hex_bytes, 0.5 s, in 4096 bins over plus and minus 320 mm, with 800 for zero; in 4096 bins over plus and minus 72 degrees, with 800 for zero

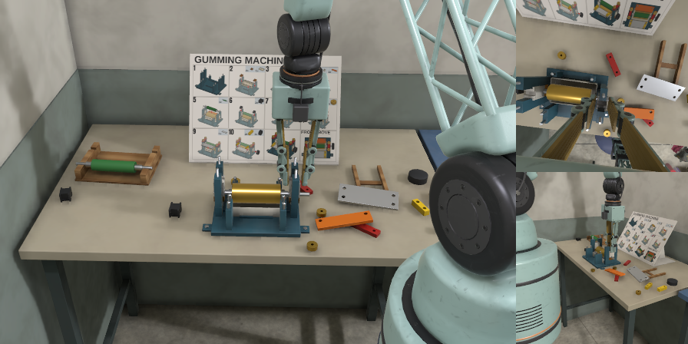R 94 694 1055, 0 100 1, 100 0 -2, 31. Base. Camera 1627, 0 55 84, 100 -1 0

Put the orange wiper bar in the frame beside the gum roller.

7C68985F97F582B9E9CC8800800800
